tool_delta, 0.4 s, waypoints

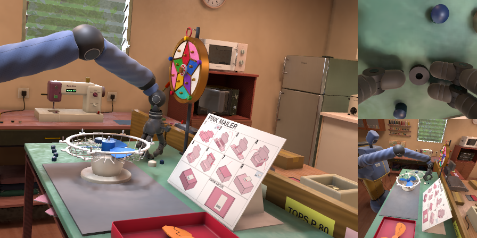R -75 463 1707, 0 100 0, -62 0 -79, 28, tips 0 -26 159, 15 24 160, -15 24 160. Base. Camera 1333, 2 16 99, 99 -10 0

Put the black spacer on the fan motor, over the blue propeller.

R500500509500500500499t500503500i500498500m500498500 B499501500
